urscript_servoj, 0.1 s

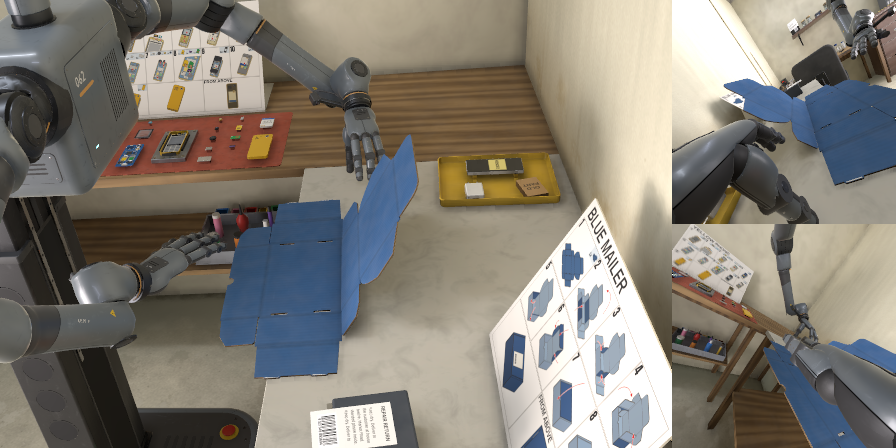R joints 5 78 -79 128 -106 -14 139, 199 -53 846, 14 40 -91, 48 77 41, 28, tips 58 103 74, 33 143 96, 6 153 101, -22 144 97. L joints 36 75 -75 72 -16 57 66, 505 313 868, 0 -34 -94, -31 90 -32, 96, tips 25 7 124, 29 -108 123, 6 -109 125, -19 -113 119. Torso joints 716. Base. Camera 660 -1117 1686, -13 82 -55, 99 9 -10
servoj([0.0903, 1.3556, -1.3709, 2.2262, -1.8467, -0.2519, 2.4309]) # right
rq_move(180) # right
set_thumb([0.058, 0.103, 0.074]) # right
set_index([0.033, 0.143, 0.096]) # right
set_middle([0.006, 0.153, 0.101]) # right
set_ring([-0.022, 0.144, 0.097]) # right
servoj([0.6288, 1.3052, -1.3152, 1.2571, -0.2727, 1.0010, 1.1583]) # left
rq_move(0) # left
set_thumb([0.025, 0.007, 0.124]) # left
set_index([0.029, -0.108, 0.123]) # left
set_middle([0.006, -0.109, 0.125]) # left
set_ring([-0.019, -0.113, 0.119]) # left
set_torso([0.716])
set_base([0.000, 0.000, 0.0000])

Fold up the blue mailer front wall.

servoj([0.1016, 1.3554, -1.3841, 2.2207, -1.8665, -0.2608, 2.4547]) # right
set_thumb([0.058, 0.103, 0.075]) # right
servoj([0.6251, 1.3133, -1.3126, 1.2786, -0.2745, 0.9881, 1.1623]) # left
set_thumb([0.017, 0.013, 0.122]) # left
set_index([0.029, -0.106, 0.124]) # left
set_middle([0.006, -0.108, 0.125]) # left
set_ring([-0.018, -0.107, 0.121]) # left
